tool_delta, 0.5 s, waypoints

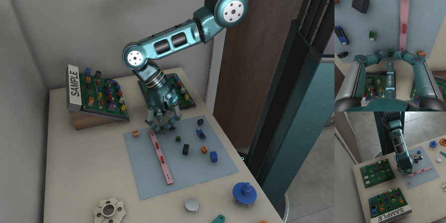R -19 567 574, 0 100 0, -96 0 28, 23, tips 0 -20 152, 17 10 153, -17 10 153. Base. Camera 1370, 0 67 74, 100 0 0

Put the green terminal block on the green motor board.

R501499520501500500500i500500500m500500500 B500500500
